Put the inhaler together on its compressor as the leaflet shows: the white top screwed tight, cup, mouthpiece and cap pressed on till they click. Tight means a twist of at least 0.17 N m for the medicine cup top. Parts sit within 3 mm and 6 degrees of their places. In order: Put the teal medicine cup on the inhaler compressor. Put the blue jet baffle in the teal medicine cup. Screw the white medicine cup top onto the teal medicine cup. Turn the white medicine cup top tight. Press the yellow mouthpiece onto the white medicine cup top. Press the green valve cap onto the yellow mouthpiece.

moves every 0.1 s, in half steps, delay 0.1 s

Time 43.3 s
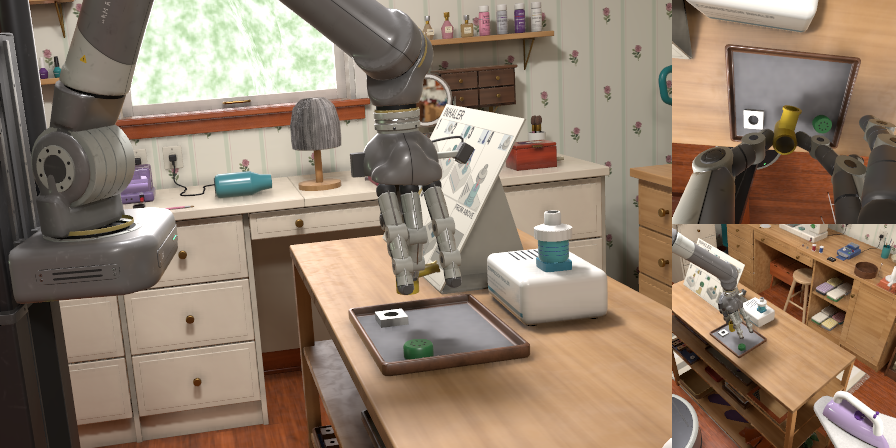C512 R518567535501600499529499404024t500476675i530603672m500523677r470601674e439444561

R550458511500400500500i500493503e512508479
R552460513500400500500e516510482
R553462515500402500500e521514483
R554464512500402500500e522518481
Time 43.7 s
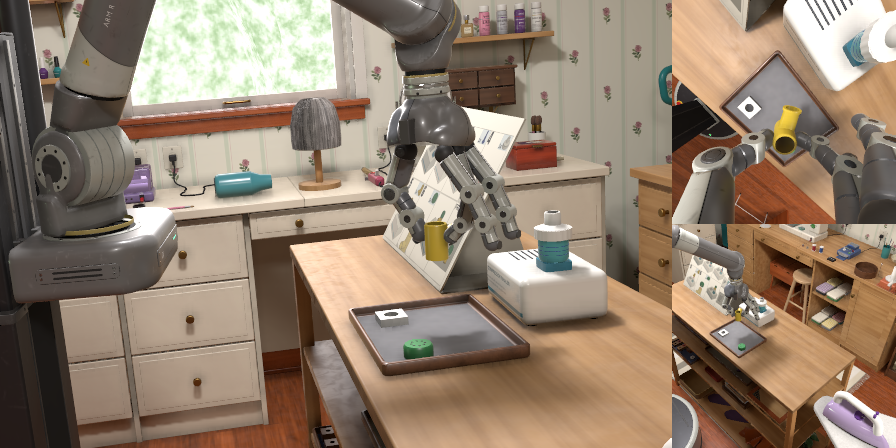C512 R529557537501600499587498452024t500476675i530595676m500523677r470595676e441446557

R556468512500402500500e526520478
R558470511500402498500
R558472513502402498500
R556474514502404500500
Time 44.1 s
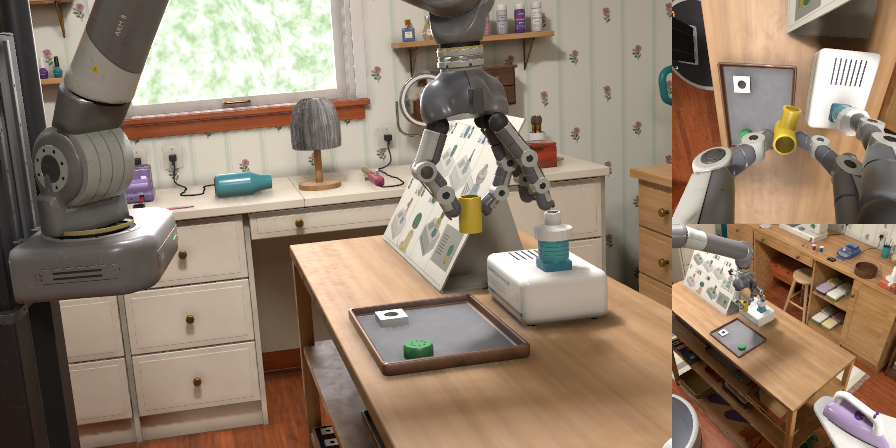C512 R541550540502600500597498525024t500476675i530594676m500523677r470595676e447450553

R556476514500406500500
R556480514500408498500e542538476
R556482514502410498500e544544476
R556486512502412500500e550546485
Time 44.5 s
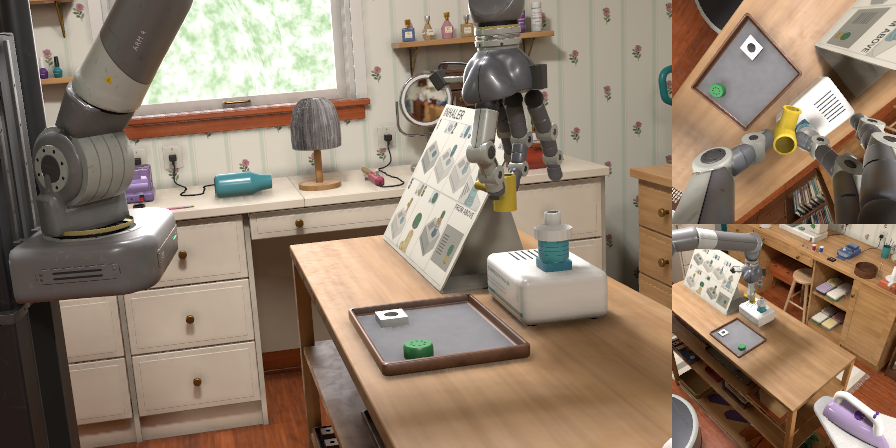C512 R554544544501600502556498583023t500476675i530594676m500523677r470595676e456458548

R556492512500414500500e554548494
R552502513500420498500
R543512511502430498500
R526516508500448500500
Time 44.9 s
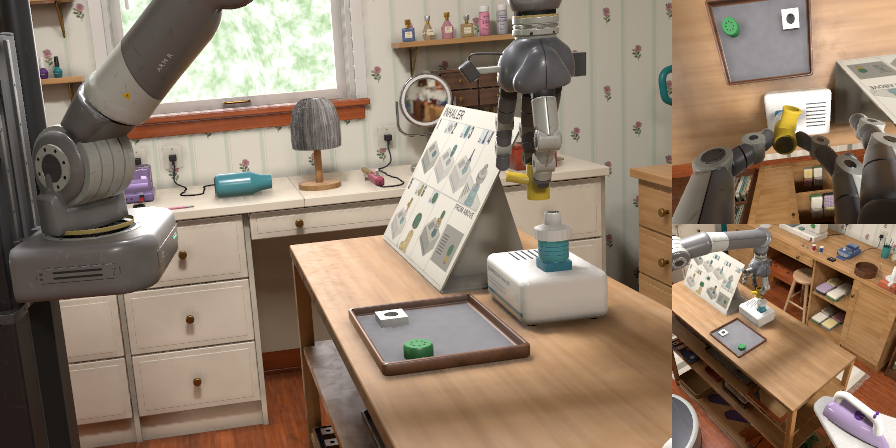C512 R567543546500600503487496599023t500476675i530594676m500523677r470595676e470471546

R513516503500468500500
R502508502500486498500
hold
R500498500
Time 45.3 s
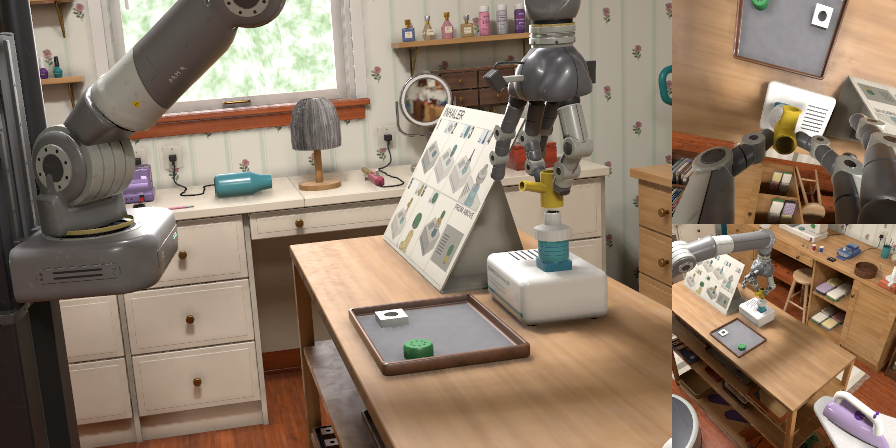C512 R570546547499600503467496594023t500476675i530594676m500523677r470595676e472473546

hold
hold
hold
R500502498500504498500
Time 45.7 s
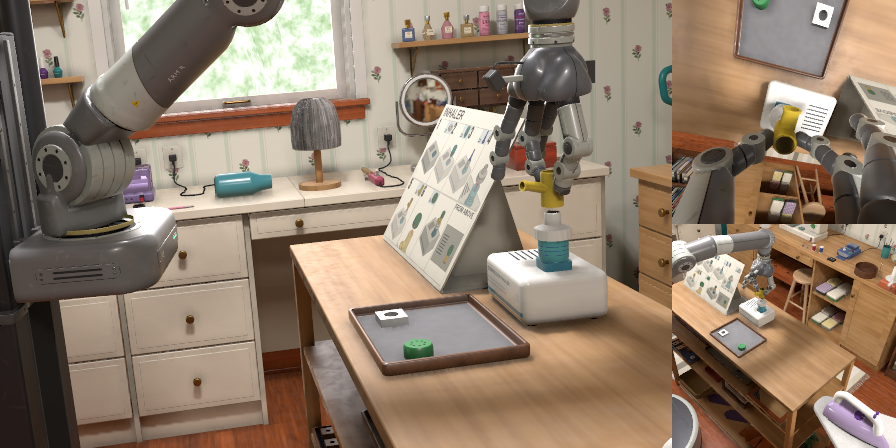C512 R570546547499600503467497594023t500476675i530594676m500523677r470595676e471473546

R500506498498508498500
R500508498498506498500
R500510500
R500510500
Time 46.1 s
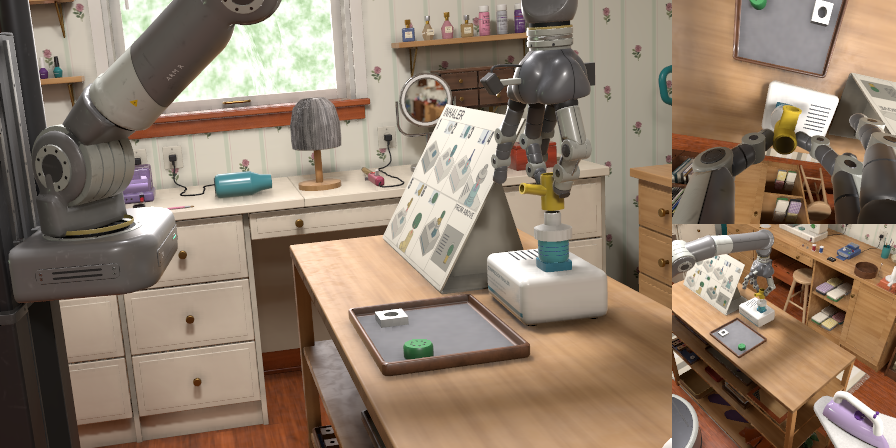C512 R570547547500600502471498596023t500476675i530594676m500523677r470595676e471472546

R500510500
R500510500
R500510500
R500512500
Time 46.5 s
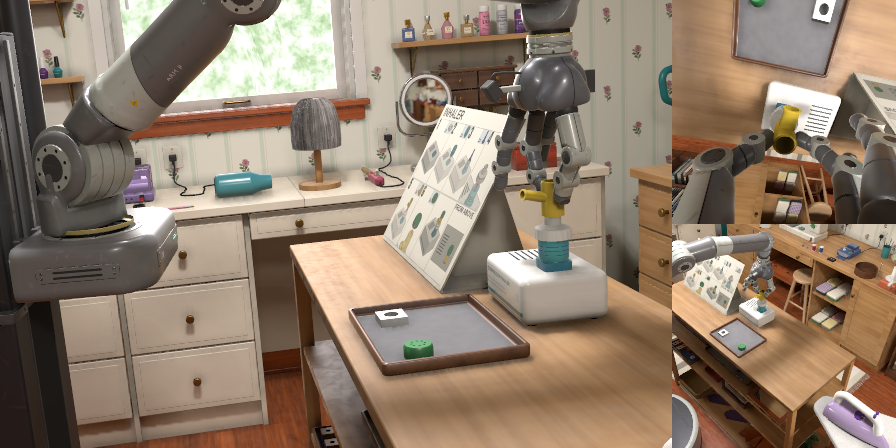C512 R570549547500600502471498596024t500476675i530594676m500523677r470595676e471473545

R500514500
R500516500
R500516500
R500514500
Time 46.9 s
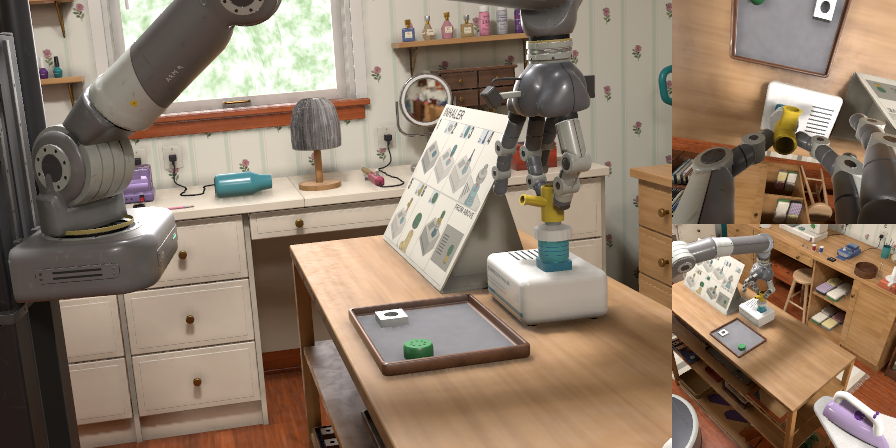C512 R570551547501600502471498596023t500476675i530594676m500523677r470595676e471473545

R500516500
R500520500
R500522500
R500526500
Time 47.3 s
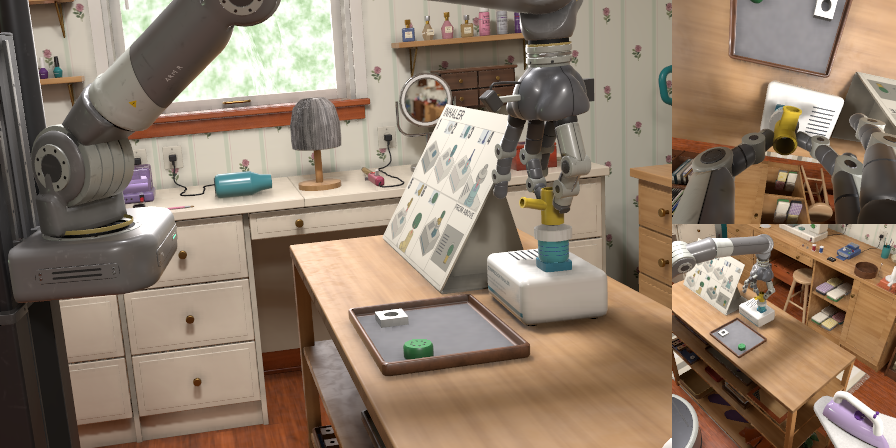C512 R570552547501600502471498596023t500476675i530594676m500523677r470595676e471473545

R500524500
R500526500
R500530500
R502502500500500500500
